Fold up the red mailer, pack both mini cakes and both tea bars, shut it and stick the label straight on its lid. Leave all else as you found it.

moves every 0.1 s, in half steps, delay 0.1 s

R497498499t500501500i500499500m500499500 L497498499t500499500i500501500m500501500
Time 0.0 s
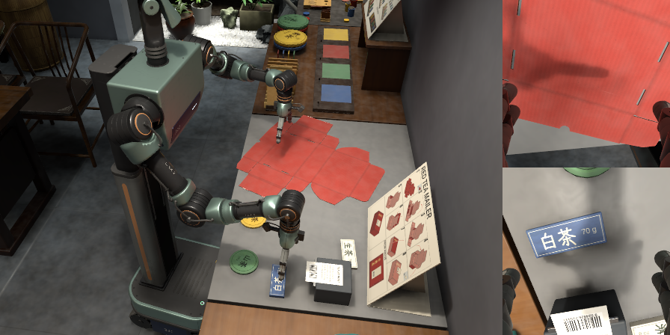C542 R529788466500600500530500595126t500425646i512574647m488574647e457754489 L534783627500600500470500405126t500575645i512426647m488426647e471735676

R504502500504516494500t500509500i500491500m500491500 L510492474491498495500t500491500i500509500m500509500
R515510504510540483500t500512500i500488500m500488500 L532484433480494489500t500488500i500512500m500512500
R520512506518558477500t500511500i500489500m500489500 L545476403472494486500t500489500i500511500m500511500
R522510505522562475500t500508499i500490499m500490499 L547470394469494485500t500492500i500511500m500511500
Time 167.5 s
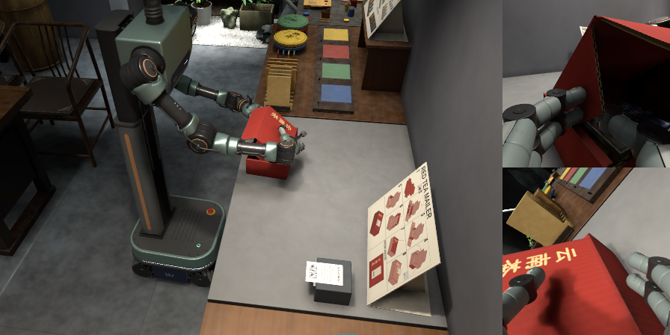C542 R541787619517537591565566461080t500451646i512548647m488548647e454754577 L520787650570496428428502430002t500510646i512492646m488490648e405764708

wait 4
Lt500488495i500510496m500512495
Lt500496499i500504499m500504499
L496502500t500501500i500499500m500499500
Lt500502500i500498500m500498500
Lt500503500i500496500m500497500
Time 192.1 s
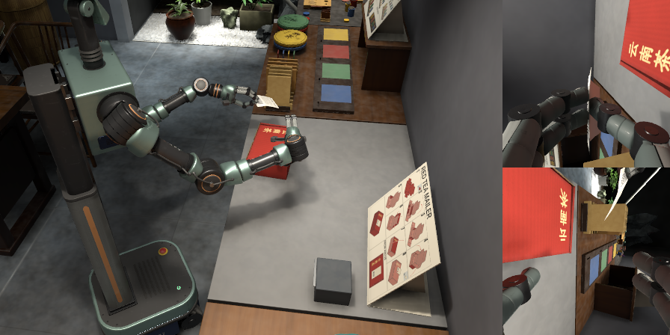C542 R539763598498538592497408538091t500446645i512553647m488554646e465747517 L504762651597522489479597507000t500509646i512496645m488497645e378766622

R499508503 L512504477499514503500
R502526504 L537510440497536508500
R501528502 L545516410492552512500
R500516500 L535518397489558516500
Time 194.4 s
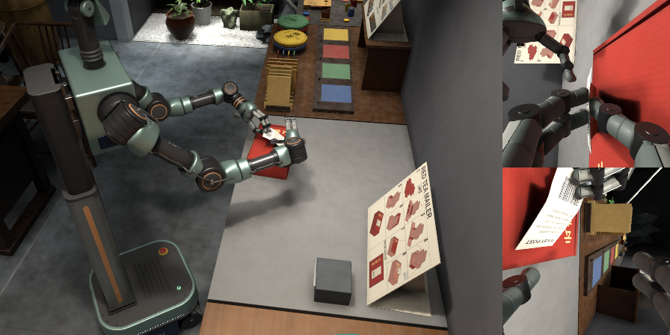C542 R538769603498538592497408538091t500446645i512553647m488554646e464747521 L515779618564538433458590510000t500509646i512496645m488497644e404753627

R495500513 L488520503501500506500
R495500509 L490512502502498504500
hold
hold
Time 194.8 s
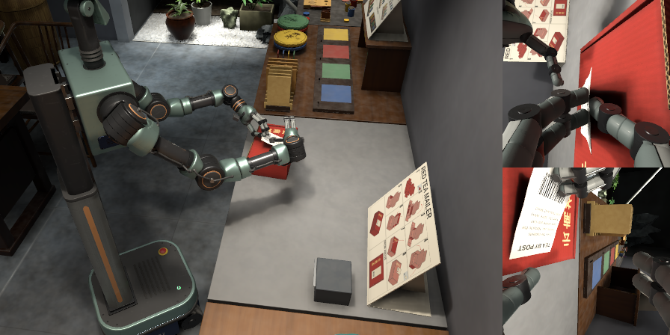C542 R538770605498538592497408538091t500446645i512553647m488554646e464747522 L513783619563540434455589511000t500509646i512496645m488497644e403754627

hold
hold
hold
R487502525 L497498499500504500500
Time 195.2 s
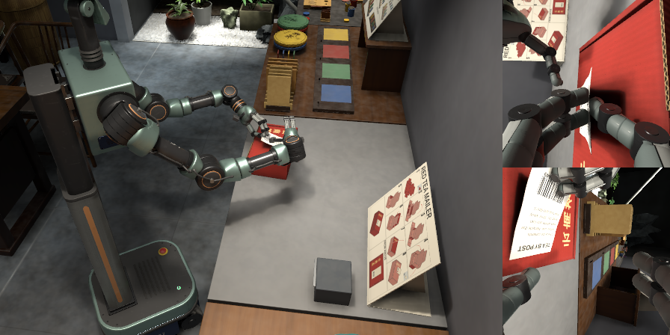C542 R538770605498538592497408538091t500446645i512553647m488554646e464747522 L514782618563540434455589511000t500509646i512496645m488497644e403754627

R476508550 L497498499500508500500
R474514555 L497496499500508500500
R483516540 L497498499500506500500
R491520524
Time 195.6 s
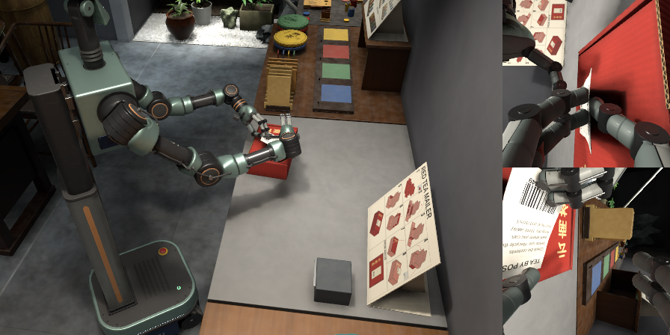C542 R534773614498538592497408538091t500446645i512553647m488554646e462748528 L513782618560540431455589513000t500509646i512496645m488497644e405752628

R496524511
R497526503
R498526501
R497522499
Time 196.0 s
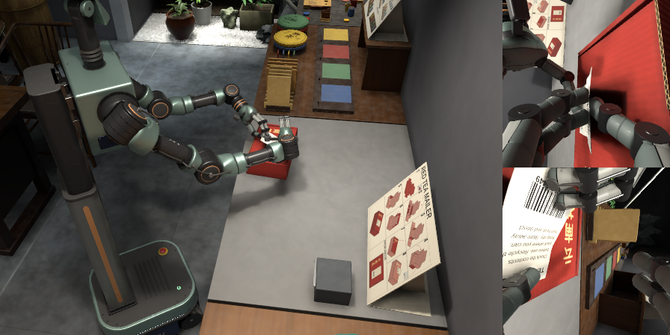C542 R534778616498538593497407538090t500446645i512553647m488554646e462747530 L514782618560540431455589513000t500509646i512496645m488497644e405752628

R496520495 L496498500501500502500
R496516495 L496502500504500514500
R497512497t500494500 L496506502508500527500
Rt500490500 L498508501513500538500
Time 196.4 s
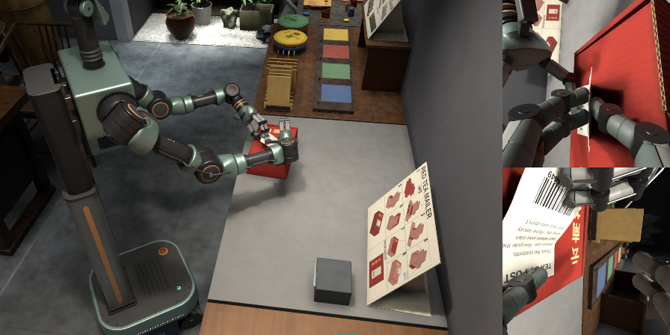C542 R534780615498538592496408538083t500454646i512553647m488554646e462746529 L513784618554550432445582516000t500509646i512496645m488497644e407750628

Rt500488500 L498510501513500544500
Rt500487499 L500512500515500548500
Rt500486499 L502512499514500546500
Rt500484499 L500506500509500529500
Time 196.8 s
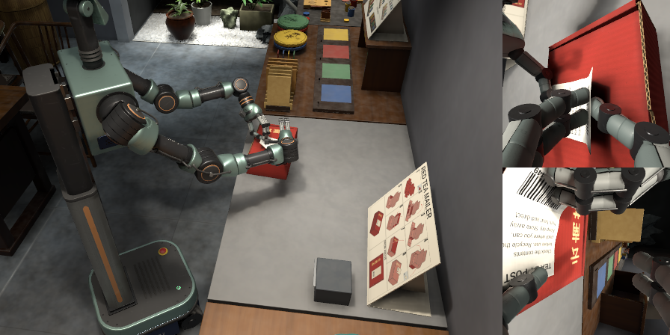C542 R534780616498538592497408538084t500453646i512553647m488554646e462746530 L513787618535570438422558523000t500509646i512497645m488496645e416741629

Rt500483498
Rt500482498 L496500502501500502500
Rt500481498
Rt500481497
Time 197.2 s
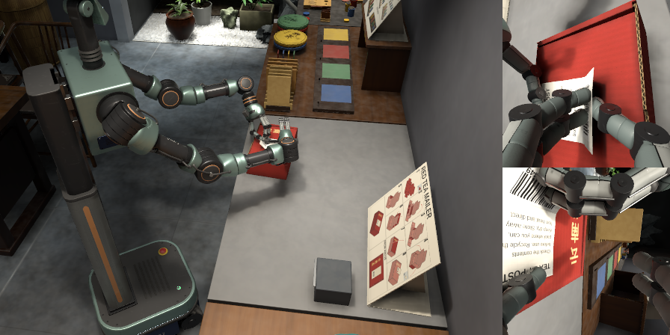C542 R534779616498538593496407538085t500451646i512553647m488554646e462746530 L513787618533571438421557523000t500509646i512497645m488496645e418739629

Rt500480497 Lt500493497i500505497m500508496
Rt500479497 Lt500498499i500502499m500503499
Lt500501500i500499500m500499500
Rt500478496 Lt500502500i500497500m500498500
